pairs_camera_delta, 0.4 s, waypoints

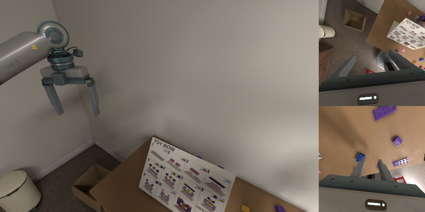R 416 600 397, -15 89 43, 46 44 -77, 48. L -303 21 543, 0 87 50, 100 1 -1, 128. Base. Camera 1569, 0 -87 -50

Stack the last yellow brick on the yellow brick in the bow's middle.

R: position x=-2 y=-1 z=+2 rotation rx=+0.0 ry=+0.4 rz=+0.2 | L: position x=-2 y=+1 z=+3 rotation rx=-0.1 ry=+0.1 rz=-0.1 | base forward=+46 left=+53 turn_left=-6.7
